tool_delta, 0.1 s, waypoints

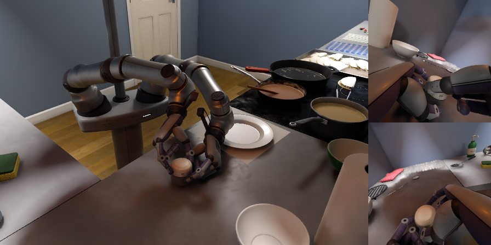R -12 514 614, 41 71 -57, -85 8 -52, 27, tips 15 15 137, 26 86 138, 6 32 80, -11 28 71. L 1 546 609, -78 46 -42, -42 12 90, 28, tips 16 -15 137, 26 -86 138, 6 -32 79, -11 -28 71. Camera 564, 0 52 85, 100 0 0

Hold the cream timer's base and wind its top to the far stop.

R499500501505498495487t500499500i500501500m500499500r500500501 L500499500500500500484t505464492i497535490m500500500r500500500
